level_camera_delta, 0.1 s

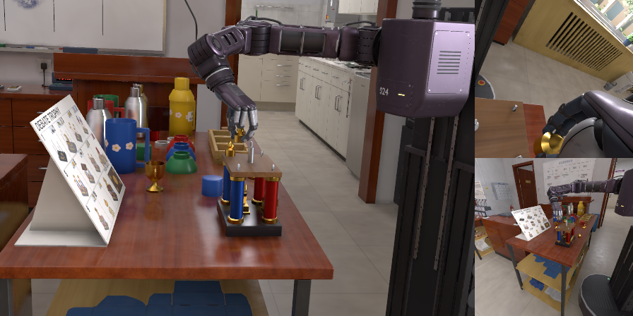R 20 251 1257, 0 100 1, 83 1 -56, 18, tips 13 22 105, 20 53 105, 5 53 105, -8 35 48, -18 35 43. Base. Camera 1245, 1 23 97, 100 -5 0

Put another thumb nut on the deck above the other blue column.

R498532500499495500485t500511497i499496499m500493498r500500500l500500500 B500500500
